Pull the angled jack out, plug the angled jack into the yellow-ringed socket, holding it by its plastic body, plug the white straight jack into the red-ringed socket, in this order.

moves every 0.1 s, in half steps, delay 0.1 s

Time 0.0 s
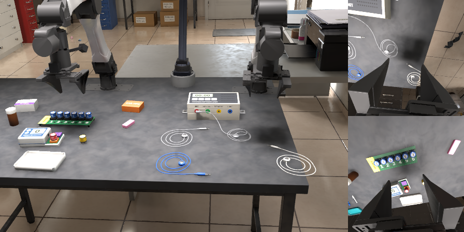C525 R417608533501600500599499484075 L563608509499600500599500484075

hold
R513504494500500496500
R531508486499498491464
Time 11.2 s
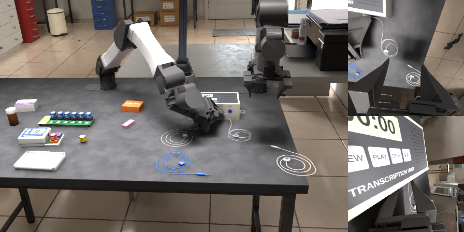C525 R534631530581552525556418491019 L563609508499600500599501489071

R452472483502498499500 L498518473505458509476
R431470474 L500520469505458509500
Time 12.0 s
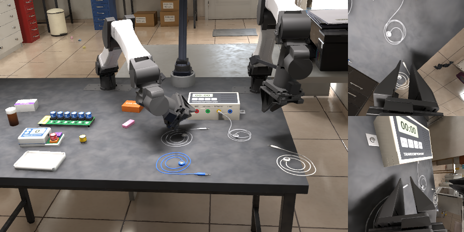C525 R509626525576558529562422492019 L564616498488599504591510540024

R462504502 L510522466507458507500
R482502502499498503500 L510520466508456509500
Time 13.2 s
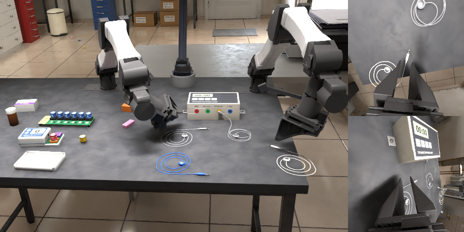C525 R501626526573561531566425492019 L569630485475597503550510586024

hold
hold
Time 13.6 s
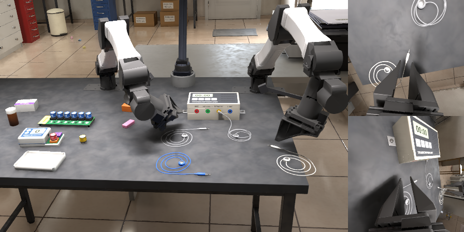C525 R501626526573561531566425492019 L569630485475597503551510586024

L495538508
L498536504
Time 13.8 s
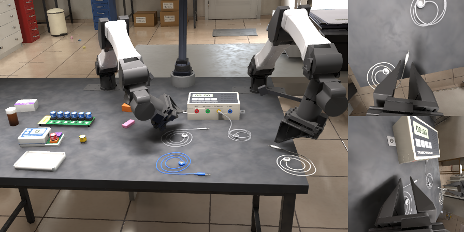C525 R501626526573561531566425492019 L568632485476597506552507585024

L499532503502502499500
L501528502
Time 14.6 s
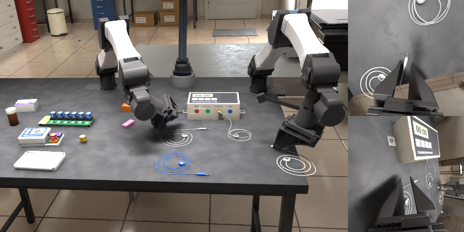C525 R501626526573561531566425492019 L568637486476597508553506585024

hold
hold
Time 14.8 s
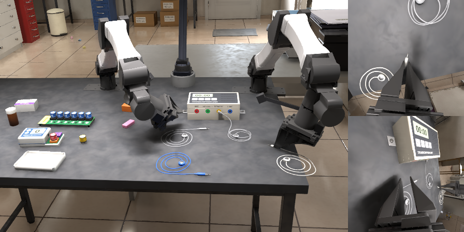C525 R501626526573561531566425492019 L568637486476597509553505585005

L501502497
L501486497
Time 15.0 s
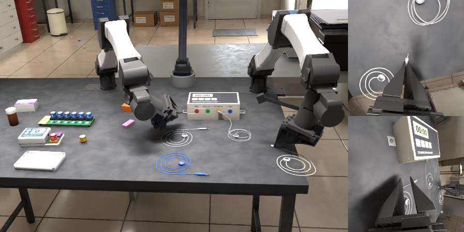C525 R501626526573561531566425492019 L568637486476597509553505585005

L496468498500502500500
L474464504498514504500
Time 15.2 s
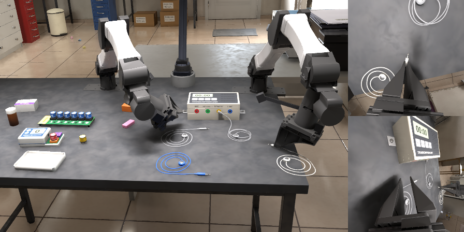C525 R501626526573561531566425492019 L568636486476597509553505585005

L450470514495526510500
L433480520492534514500
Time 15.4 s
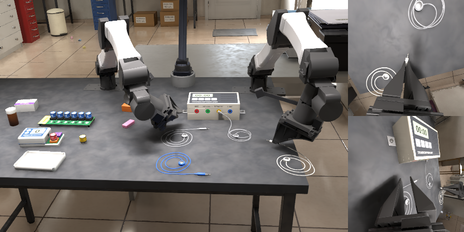C525 R501626526573561531566425492019 L565633486476597509557507582005

L429484522492538517500
L427490526492538517500
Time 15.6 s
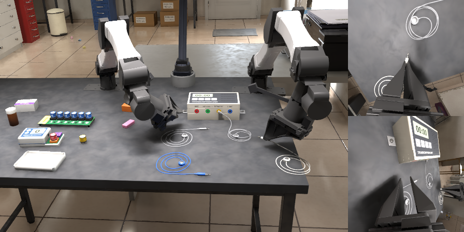C525 R501626526573561531566425492019 L559631488472596510565511575005

L426492529490538518500
L425492531490538518500
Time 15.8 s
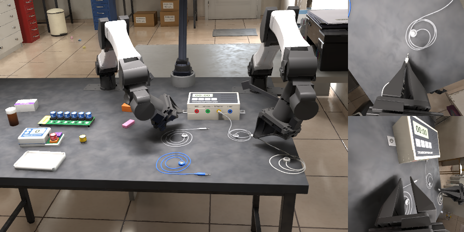C525 R501626526573561531566425492019 L552630491468594511573517566005

L425492531490538518500
L428492535491538520500
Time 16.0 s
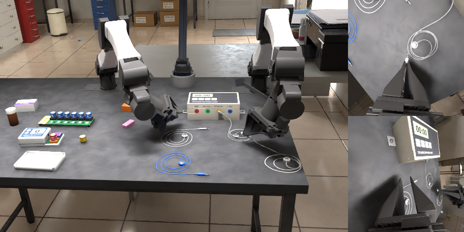C525 R501626526573561531566425492019 L545630494464593513580523556005

L431492540491538520500
L433492543491538520500
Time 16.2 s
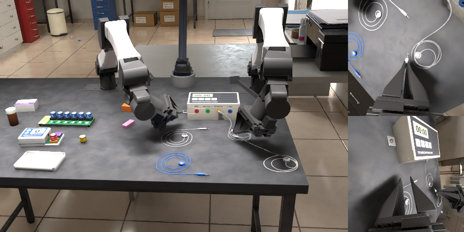C525 R501626526573561531566425492019 L539629497461591515584529545005

L434492545491538520500
L435494547491538520500
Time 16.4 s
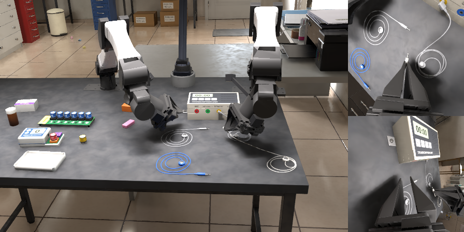C525 R501626526573561531566425492019 L533629501457589517587535534005

L438496547491538520500
L439494549491538520500
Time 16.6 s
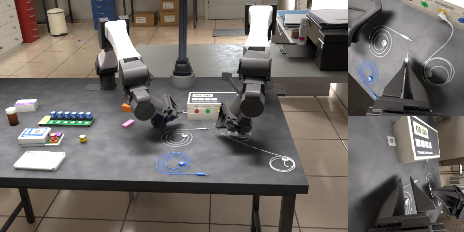C525 R501626526573561531566425492019 L527629506454587520588541522005

L440494551492536521500
L445496555492536521500
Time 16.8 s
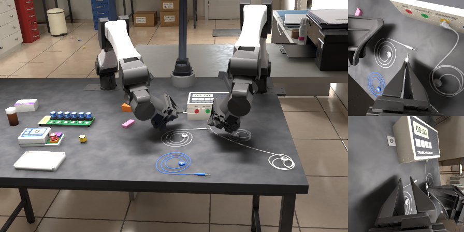C525 R501626526573561531566425492019 L521628510452584524588547510005

L451498558492534521500
L468502555493524516500
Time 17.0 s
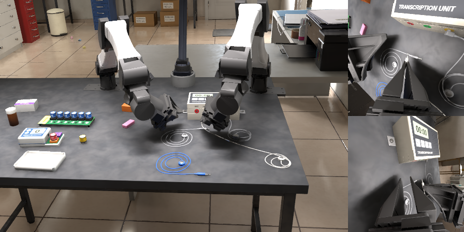C525 R501626526573561531566425492019 L516628516449582528585553499005

L483508548496514509500
L492508533
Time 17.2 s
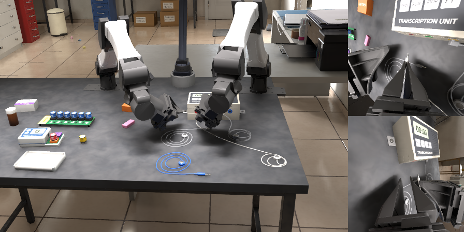C525 R501626526573561531566425492019 L514629521448580530582556493005

L497504518
hold
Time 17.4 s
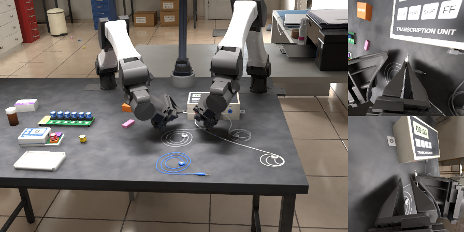C525 R501626526573561531566425492019 L513630523448580531582557491005

hold
hold
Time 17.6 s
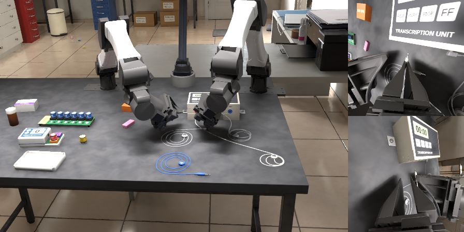C525 R501626526573561531566425492019 L513630524448580531582557491005

L501496509501496502500
L502496518503494501500
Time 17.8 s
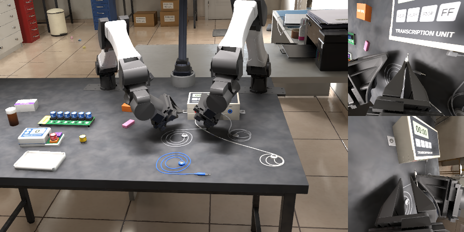C525 R501626526573561531566425492019 L513630524448580531582557491005

L501496521503494501500
L500496516
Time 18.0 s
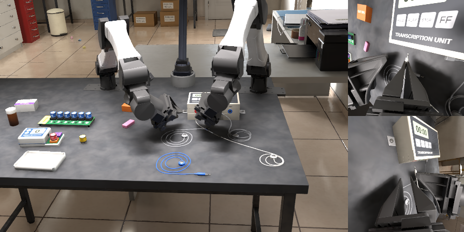C525 R501626526573561531566425492019 L514630526448580530582557493005

L499496514
L498496513
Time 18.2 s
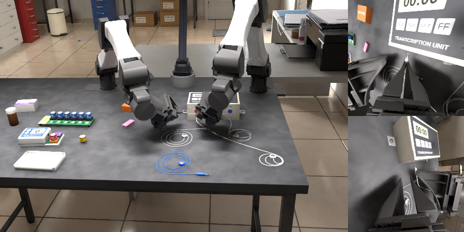C525 R501626526573561531566425492019 L514630527447580530582557494005

L498496513
L500494512503500501500
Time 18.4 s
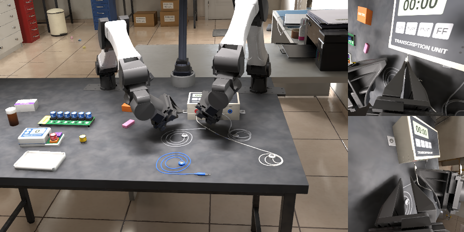C525 R501626526573561531566425492019 L514630529447580530582557494005

L499492510
L499490510503500501500
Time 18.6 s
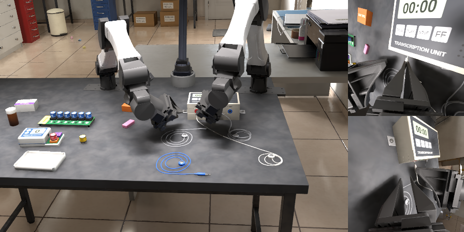C525 R501626526573561531566425492019 L515629529448580531582556494005

L502492508504498502500
L505498509505498501500
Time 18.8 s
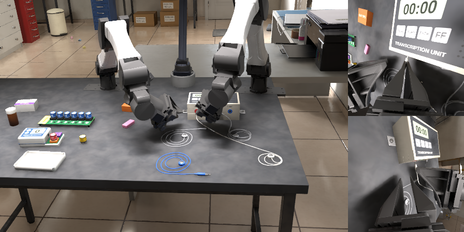C525 R501626526573561531566425492019 L515629530447580530582557494005

L502500511
L498500513506500499500
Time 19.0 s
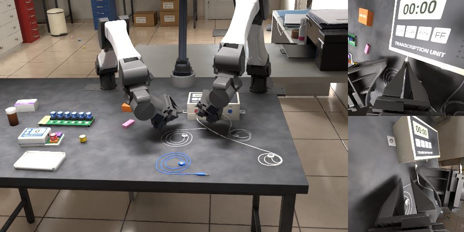C525 R501626526573561531566425492019 L515629530447579530582557495005

L497496514508500498500
L496490516
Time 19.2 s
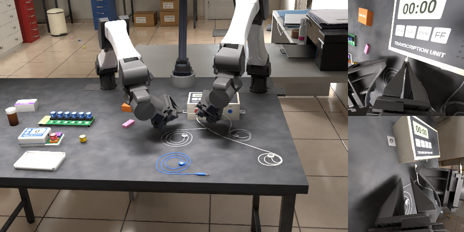C525 R501626526573561531566425492019 L515629530447579530582557495005

L502486522512500497500
L508484528517500497500
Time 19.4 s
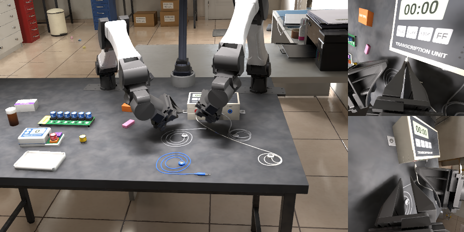C525 R501626526573561531566425492019 L514629530447579530582557494005

L512482535520500495500
L514482543522500494500
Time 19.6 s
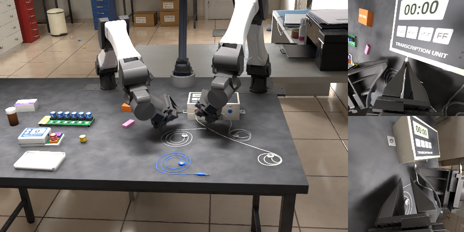C525 R501626526573561531566425492019 L514629530447579530582557494005

L514480546525498494500
L515480547526498493500
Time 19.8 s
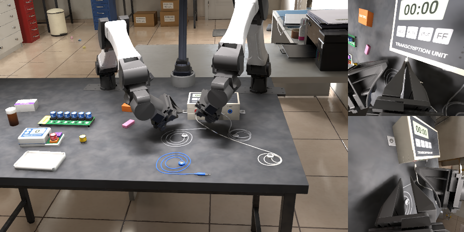C525 R501626526573561531566425492019 L514629530447579530582557494005

L515480547
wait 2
L512486539526502493500
